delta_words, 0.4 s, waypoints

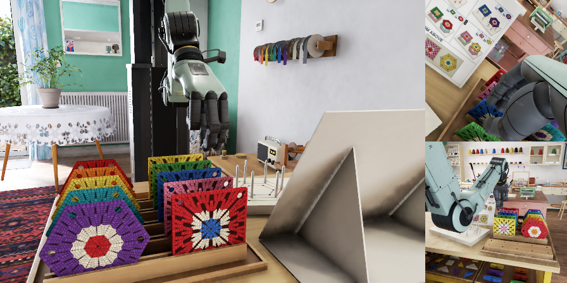R -8 125 607, 0 100 1, 38 1 -92, 19, tips 20 37 148, 31 74 150, 8 76 150, -13 48 79. Camera 304, 0 20 98, 100 -2 0

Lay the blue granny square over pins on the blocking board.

R left 26 down 9 near 49 tipnear 1 cw 2t500500500i500501500m500500500r500500502
